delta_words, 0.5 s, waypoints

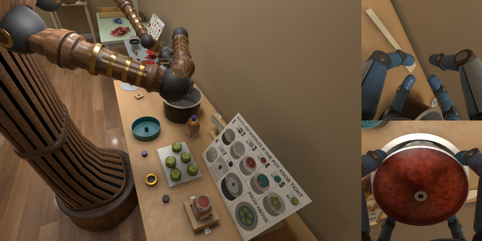R 3 599 931, -1 100 0, 63 1 78, 160, tips 0 -92 180, 89 0 179, 0 87 180, -90 0 179. L 13 605 1210, 72 64 26, 41 -70 59, 44, tips 0 32 179, 32 0 179, 0 -32 179, -31 0 179. Base. Camera 804, 2 69 73, 100 -3 0

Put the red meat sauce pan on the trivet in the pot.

R right 28 down 27 tipright 1 close 15t500510501i479501501m500479500r522501501 L right 0 close 1t500499500i499500500m500501500r501500500 B500500500
